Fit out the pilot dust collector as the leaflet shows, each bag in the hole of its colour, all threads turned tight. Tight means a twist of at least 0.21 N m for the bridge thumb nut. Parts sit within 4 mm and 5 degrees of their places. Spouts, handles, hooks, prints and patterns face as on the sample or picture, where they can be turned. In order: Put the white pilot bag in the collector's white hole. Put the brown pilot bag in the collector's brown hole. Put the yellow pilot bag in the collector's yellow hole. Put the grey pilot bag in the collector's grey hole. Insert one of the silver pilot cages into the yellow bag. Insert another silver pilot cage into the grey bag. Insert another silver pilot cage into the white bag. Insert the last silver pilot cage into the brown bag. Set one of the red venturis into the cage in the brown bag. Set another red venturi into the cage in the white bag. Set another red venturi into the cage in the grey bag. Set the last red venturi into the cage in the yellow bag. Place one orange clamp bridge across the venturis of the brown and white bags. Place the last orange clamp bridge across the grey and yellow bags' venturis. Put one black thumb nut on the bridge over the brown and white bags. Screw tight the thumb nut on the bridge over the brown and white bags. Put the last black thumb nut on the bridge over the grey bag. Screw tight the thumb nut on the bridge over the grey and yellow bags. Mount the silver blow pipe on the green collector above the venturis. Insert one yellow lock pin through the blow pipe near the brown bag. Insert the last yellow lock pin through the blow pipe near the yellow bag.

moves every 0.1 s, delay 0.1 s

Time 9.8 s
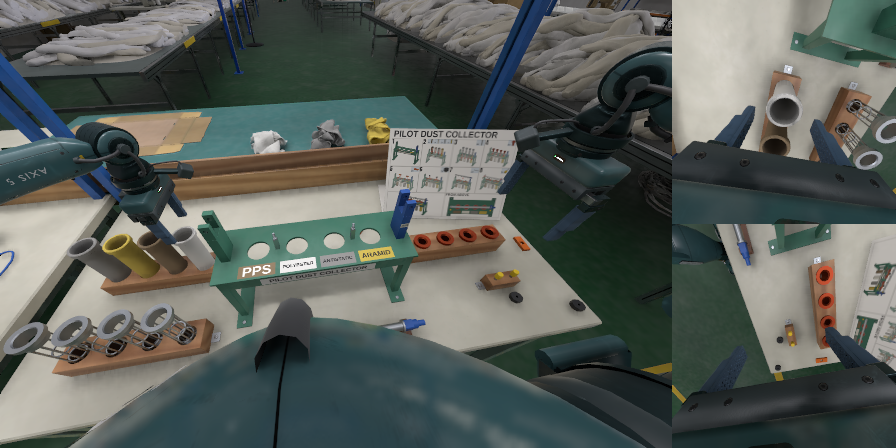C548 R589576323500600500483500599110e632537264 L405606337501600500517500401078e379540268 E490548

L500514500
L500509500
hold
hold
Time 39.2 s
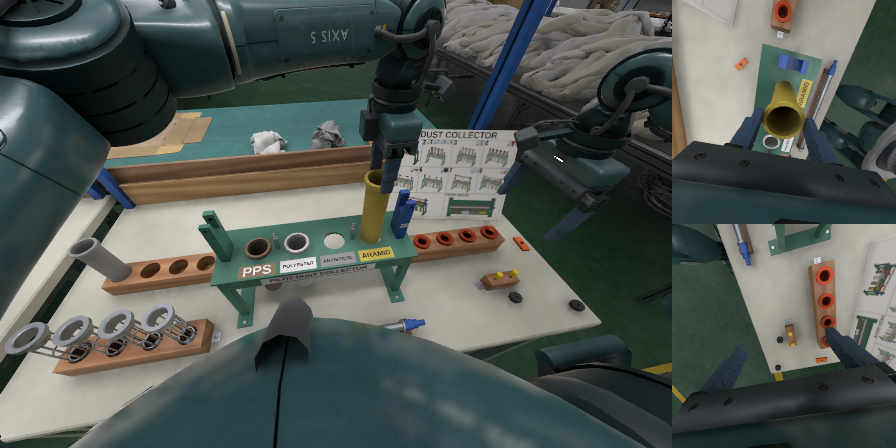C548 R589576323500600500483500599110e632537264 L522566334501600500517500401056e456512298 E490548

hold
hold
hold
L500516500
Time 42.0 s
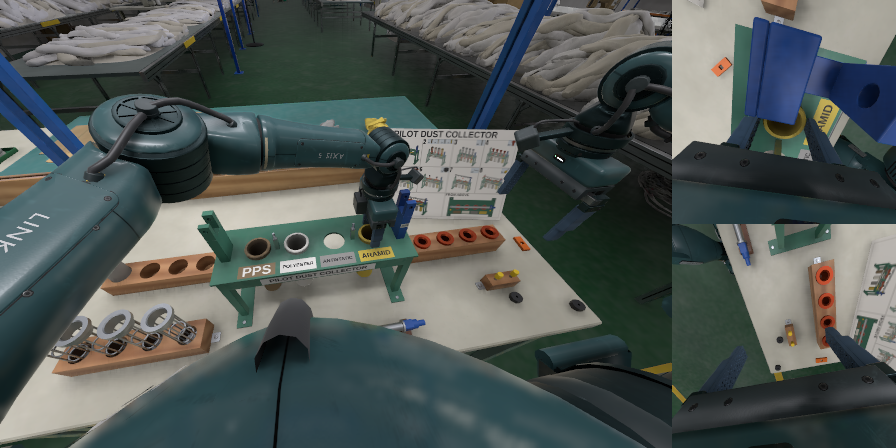C548 R589576323500600500483500599110e632537264 L522605334501600500517500401065e456531301 E490548

hold
L500499499
L500492499500500499500
L499485499500500499506
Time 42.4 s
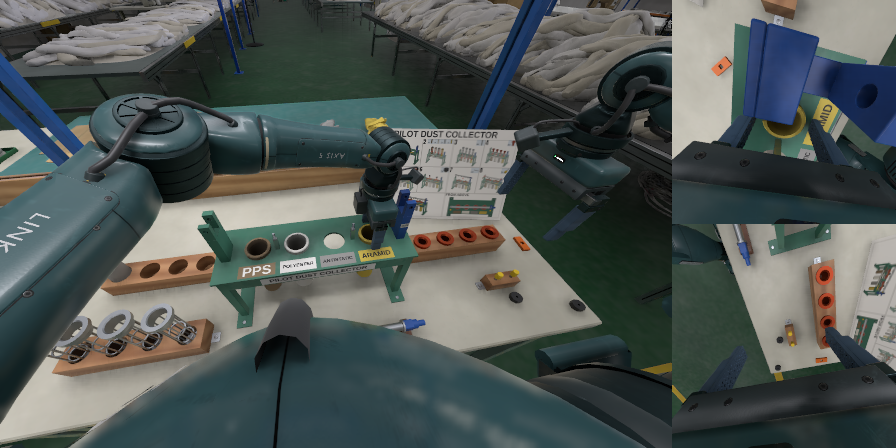C548 R589576323500600500483500599110e632537264 L522605334501600500517500401072e457531301 E490548

L492483499
L482485499
L468483499
L457481499
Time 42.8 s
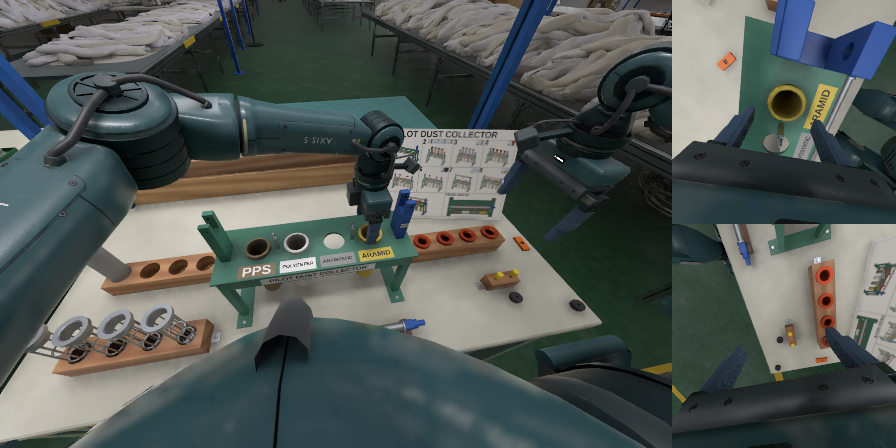C548 R589576323500600500483500599110e632537264 L517598333501600500517500401078e452527302 E490548

L451480499
L449481498
L449482498
L449482498
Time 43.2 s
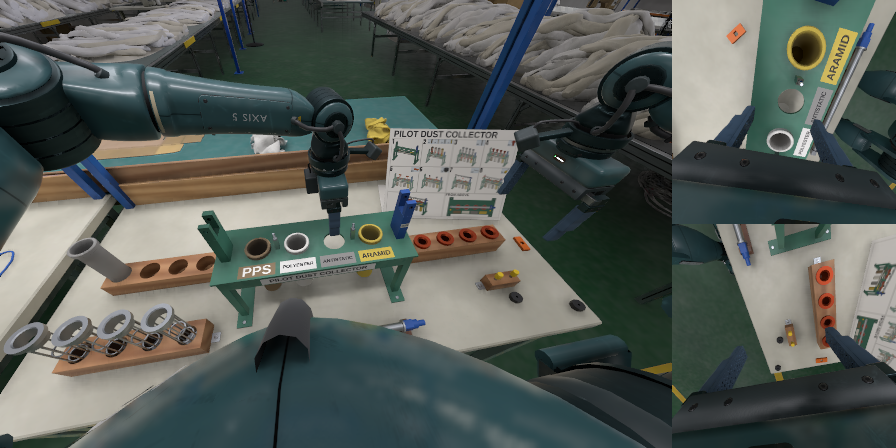C548 R589576323500600500483500599110e632537264 L496590333502600500517500401078e432520300 E490548

L448482498
L448482498e460488481
L448482499
L448483499
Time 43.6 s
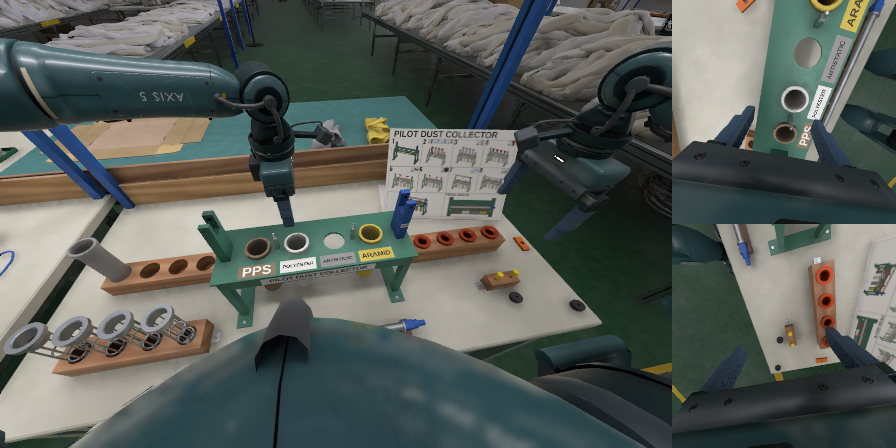C548 R589576323500600500483500599110e632537264 L474582332502600500517500401078e413515293 E490548

L447484498
L448484498
L447485498
L447488497
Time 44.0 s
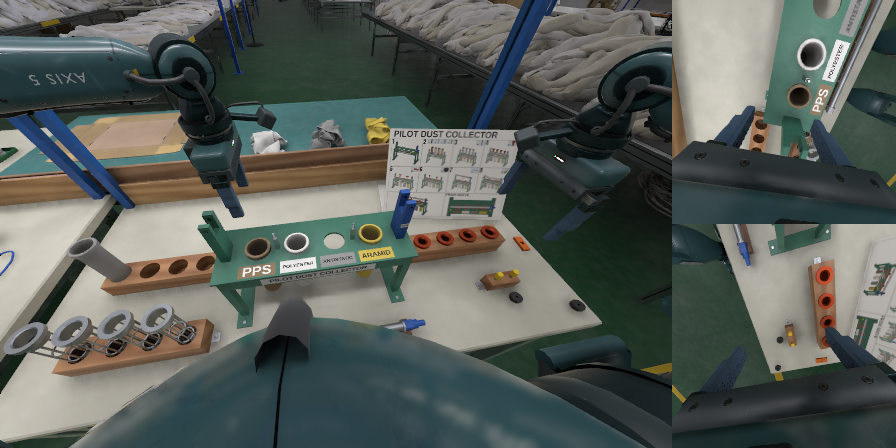C548 R589576323500600500483500599110e632537264 L452575331502600500517500401078e397514282 E490548

L446494498e474502474
L446501498e477504475
L446510498499500501500
L447515498
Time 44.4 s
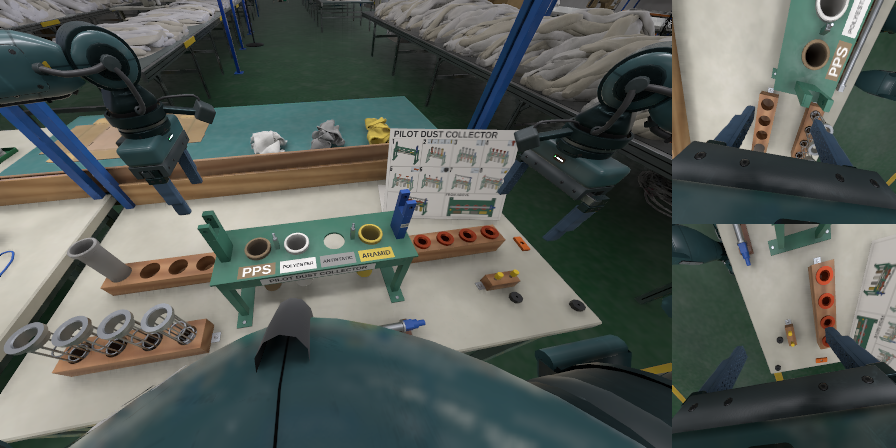C548 R589576323500600500483500599110e632537264 L429573330502600500517500401078e385515271 E490548

L448517499
L448517499
L447517499
L447517498e489509483
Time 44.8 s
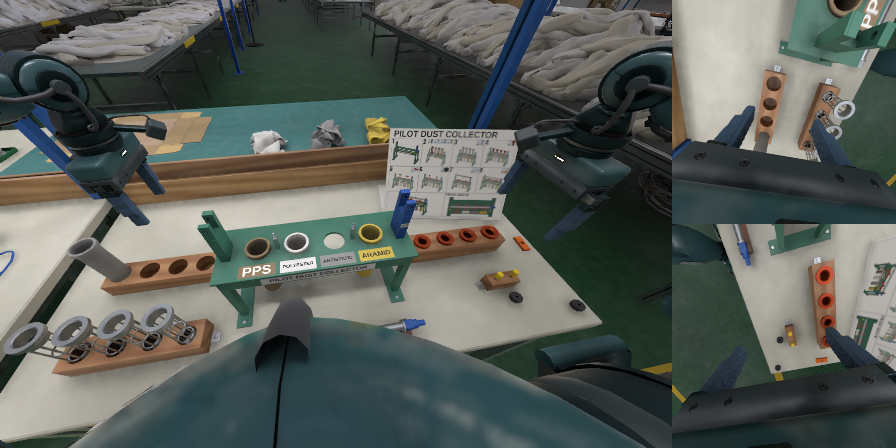C548 R589576323500600500483500599110e632537264 L407580330501600500517499401078e378521262 E490548

L448517499
L449516499
L448516499
L447516499
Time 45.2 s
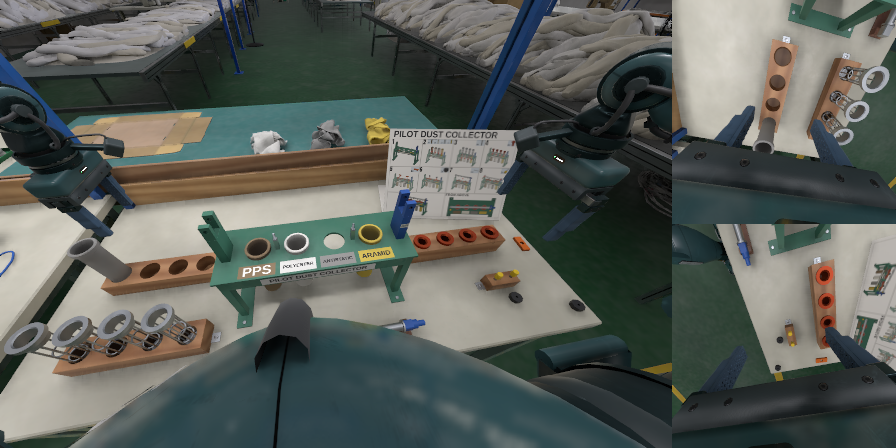C548 R589576323500600500483500599110e632537264 L384588329501600500517499401078e374526256 E490548

L448517499
L449517499
L451517499
L455517499
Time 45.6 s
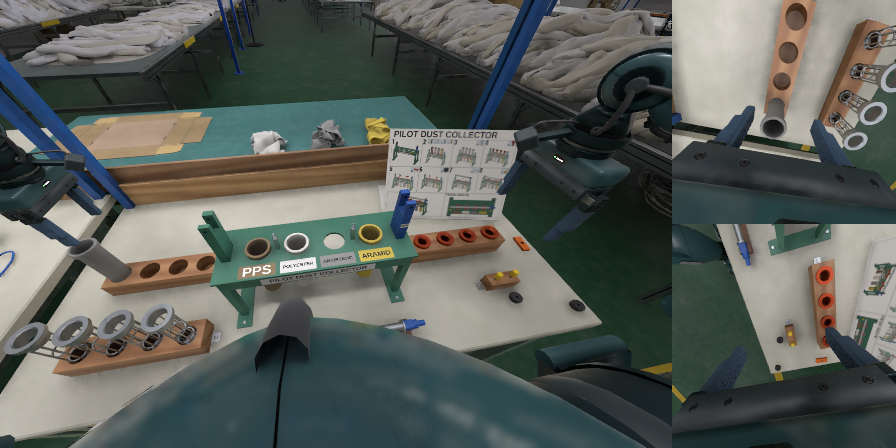C548 R589576323500600500483500599110e632537264 L362595329501600500517499401078e372530255 E490548

L466515499
L478512500
L490507501
hold
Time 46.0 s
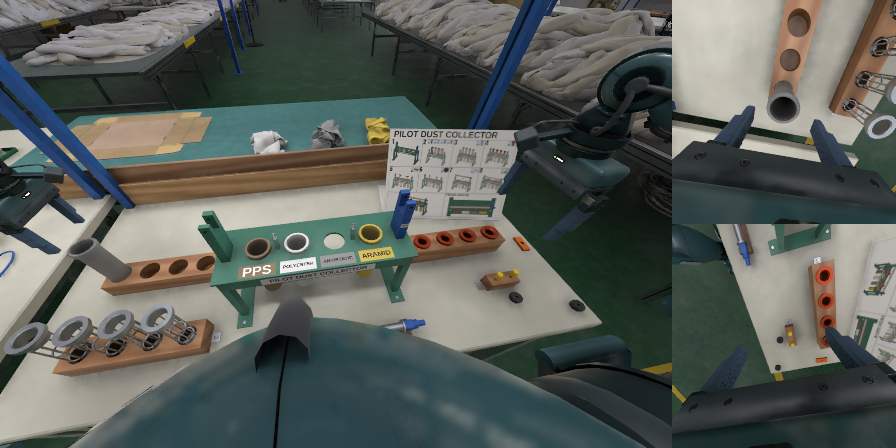C548 R589576323500600500483500599110e632537264 L349601328501600500517500401078e374534258 E490548

hold
hold
L500506500
L500514500e501503502
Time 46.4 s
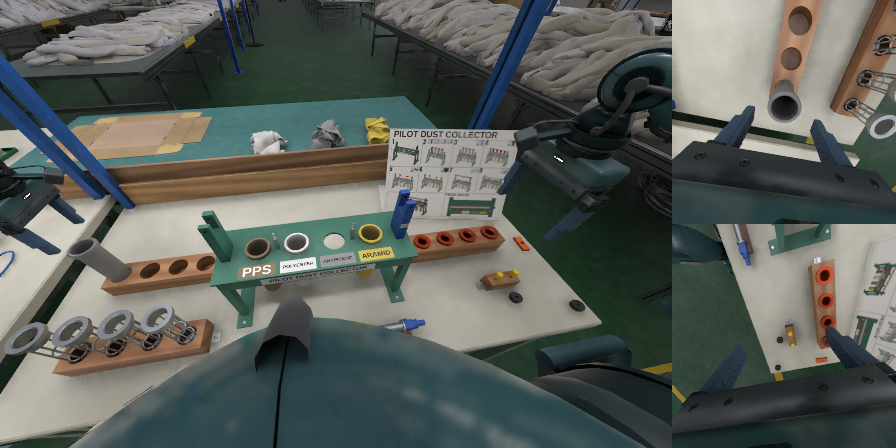C548 R589576323500600500483500599110e632537264 L349601328500600500517500401078e374534259 E490548

L500519500e502503502
L500520500
L500518500
L501514500
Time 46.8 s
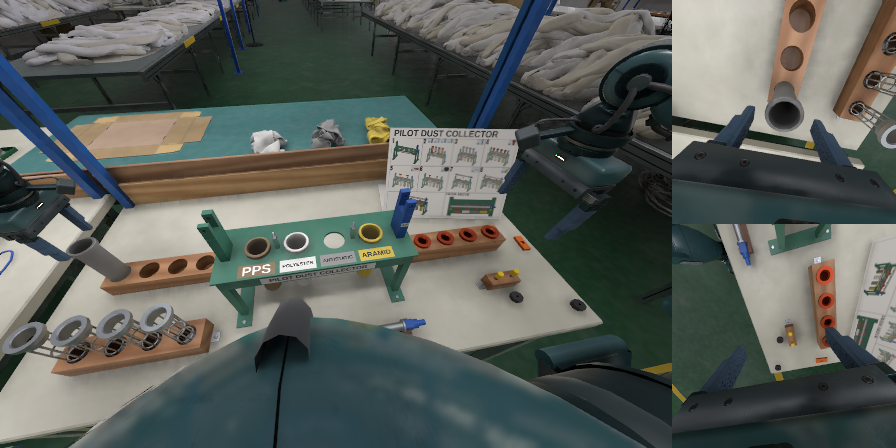C548 R589576323500600500483500599110e632537264 L349609328500600500517500401078e374535260 E490548

L500508500
L500503500501500500500
hold
L500500500500500500470
